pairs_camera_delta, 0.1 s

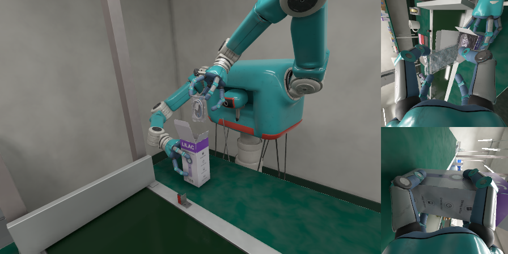R 11 120 696, 74 37 -56, -42 -40 -82, 91, tips 0 -52 124, 52 0 124, 0 52 123, -53 0 123. L 41 -86 630, -47 85 -25, -27 14 95, 72, tips 0 43 123, 43 0 123, 0 -42 123, -42 0 123. Base. Camera 435, -7 -94 -35

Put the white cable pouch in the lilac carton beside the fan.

R: position x=+8 y=+4 z=-5 rotation rx=+0.1 ry=+0.3 rz=+0.2 grip=-15 thumb thumb_x=+0 thumb_y=+10 thumb_z=+0 index index_x=-16 index_y=-3 index_z=-1 middle middle_x=+0 middle_y=-16 middle_z=+0 ring ring_x=+17 ring_y=-3 ring_z=-1 | L: position x=+0 y=+5 z=+7 rotation rx=-7.8 ry=+3.5 rz=+1.0 grip=-15 thumb thumb_x=+0 thumb_y=+0 thumb_z=+0 index index_x=-6 index_y=+0 index_z=+0 middle middle_x=+0 middle_y=+5 middle_z=+0 ring ring_x=-1 ring_y=+0 ring_z=+0 | base forward=+0 left=+0 turn_left=+0.0
